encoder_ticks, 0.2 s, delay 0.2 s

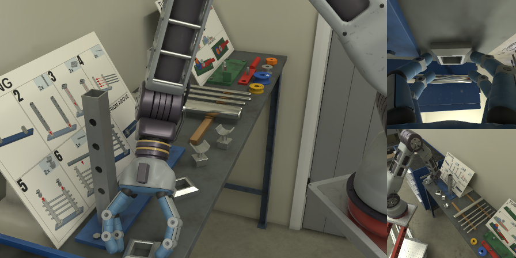R joints 33 37 126 69 46 113, 723 -88 28, 33 59 -74, -87 49 0, 62, tips 18 -39 147, 18 39 147, -18 39 147, -18 -39 147. Torso joints 419. Base. Camera 819 445 539, -30 -83 -47, -94 34 0
2423,2470,3486,2838,2570,3336,62,18,-39,147,18,39,147,-18,39,147,-18,-39,147,419,0,0,2048

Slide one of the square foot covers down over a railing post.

2423,2474,3486,2841,2567,3331,53,18,-34,147,18,34,146,-18,34,147,-18,-34,147,419,0,0,2048
